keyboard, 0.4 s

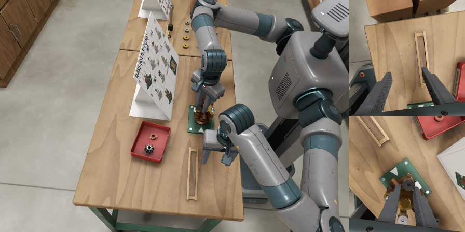R 161 815 595, -1 100 0, -65 -1 76, 27. L 187 773 337, 0 100 0, -100 0 8, 67. Base. Camera 944, 5 83 55, 100 -6 0

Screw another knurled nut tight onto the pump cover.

R> a25 s29 B 0 0 0.1
